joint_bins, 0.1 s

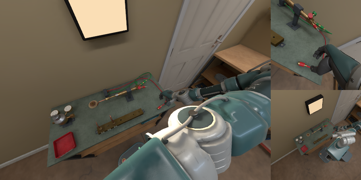R joints 52 104 -114 120 -21 -21 112, 262 -429 107, -1 2 -100, 99 -15 -2, 33, tips 15 23 125, 24 71 125, 7 70 125, -10 40 66, -21 39 59. Torso joints 880. Base. Head -35 55. Camera 108 -48 751, 47 -33 -82, -57 -82 0

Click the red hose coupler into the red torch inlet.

133 121 117 122 116 123 143 88 128 128 128 128 128 128 128 128 128 128 128 128 128 128 128 128 128 128 128 128 128
